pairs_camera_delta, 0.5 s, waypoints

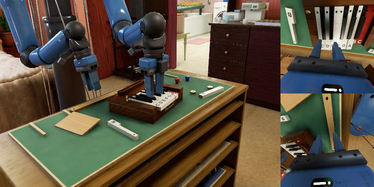R -185 -25 976, 26 93 25, -68 0 73, 38. L 50 -7 843, 4 93 37, 72 -28 63, 37. Base. Camera 423, -5 -92 -38

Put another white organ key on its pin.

R: position x=+1 y=-3 z=+9 rotation rx=-3.0 ry=+2.6 rz=-5.9 | L: position x=-122 y=+44 z=-48 rotation rx=+0.1 ry=+0.5 rz=+0.1 | base forward=+0 left=+0 turn_left=+0.0
